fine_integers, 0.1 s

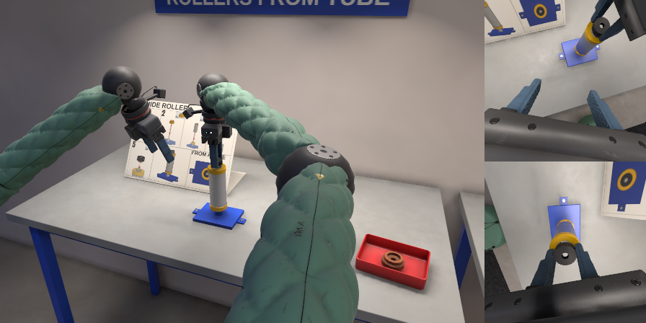R 933 266 193, 0 0 -100, 96 28 0, 33. L 815 366 244, 35 -14 -93, -36 -93 0, 78. Base. Camera 128 -257 633, 80 43 -42, 48 -88 -1
93283,26589,19261,-18798,-25161,-59,3277,81520,36578,24381,29630,-5495,5821,7822,0,0,0

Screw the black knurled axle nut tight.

93334,26463,19287,-24271,-19821,-18,2697,81529,36582,24368,29627,-5494,5825,7822,0,4,-1
